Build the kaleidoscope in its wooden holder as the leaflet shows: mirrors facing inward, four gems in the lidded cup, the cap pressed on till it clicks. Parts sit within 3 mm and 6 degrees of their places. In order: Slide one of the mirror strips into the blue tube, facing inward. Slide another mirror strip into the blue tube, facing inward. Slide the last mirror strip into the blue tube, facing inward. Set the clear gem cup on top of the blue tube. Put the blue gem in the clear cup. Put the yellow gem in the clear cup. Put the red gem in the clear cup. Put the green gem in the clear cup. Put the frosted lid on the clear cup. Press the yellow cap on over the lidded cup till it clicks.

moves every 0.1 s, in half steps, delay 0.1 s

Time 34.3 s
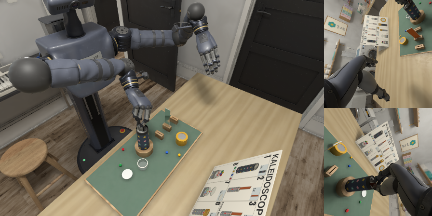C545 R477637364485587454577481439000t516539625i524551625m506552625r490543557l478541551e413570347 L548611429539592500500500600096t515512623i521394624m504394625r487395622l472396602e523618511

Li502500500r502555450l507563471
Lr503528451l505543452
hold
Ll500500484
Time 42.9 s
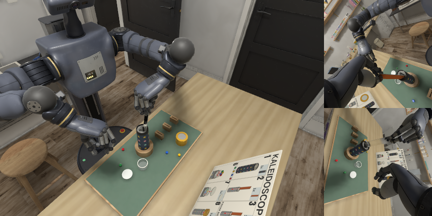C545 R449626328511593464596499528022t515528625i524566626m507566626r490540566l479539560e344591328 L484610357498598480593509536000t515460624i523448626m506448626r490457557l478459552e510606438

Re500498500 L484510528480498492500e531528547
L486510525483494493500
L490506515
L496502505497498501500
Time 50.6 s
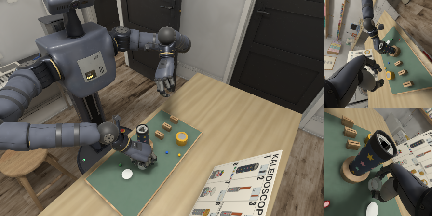C545 R479669342501599490600500509036t516519624i524571625m507570625r490540563l479539557e380599323 L504626399533593484544500590022t515472625i523434626m507435626r490460566l479461560e526619492

R500400504500494500500l500500498e486456507
R502396507500494500500r500500497l500500498
R500394511500492500500
R500396517500492500500
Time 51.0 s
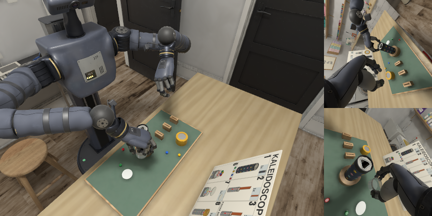C545 R479648343502599489599500514036t515519624i524571625m507570625r490540560l479539555e378590325 L504626399533593484544500590022t515472625i523434626m507435626r490460566l479461560e526619492

R500402532500494500500r500501499l500501499e503456514
R502414550502494501500
R501452563500492500500
R501510567500494500500t500508499r500501499l500501499
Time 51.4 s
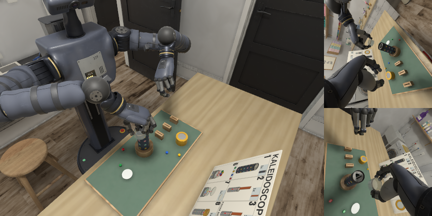C545 R479626350502599490598500519036t515519624i524571625m507570625r490540558l479540553e378581327 L504626399533593484544500590022t515472625i523434626m507435626r490460566l479461560e526619492

R500542554500496500500
R499546530502496501500
R499532513
R500516504
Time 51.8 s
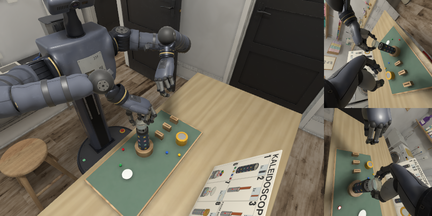C545 R479632362503599490597500523036t515519624i524571625m507570625r490541558l478541552e381581328 L504626399533593484544500590022t515472625i523434626m507435626r490460566l479461560e526619492

R499504502
hold
R500500500
hold
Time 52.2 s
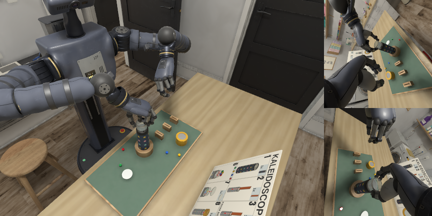C545 R479634362503599490597500523036t515519624i524571625m507570625r490541558l478541552e381582327 L504626399533593484544500590022t515472625i523434626m507435626r490460566l479461560e526619492

hold
R500506500
R500512500e502498501
R500514500
R500512500
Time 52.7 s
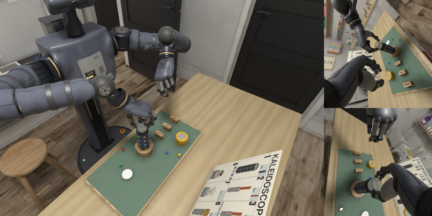C545 R479636362502599490597500523036t515519624i524571625m507570625r490541558l478541552e382582327 L504626399533593484544500590022t515472625i523434626m507435626r490460566l479461560e526619492

R499508502
hold
R500500500
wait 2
Lt500504500i500494501m499504497
Lt499516502i498481502m498515485
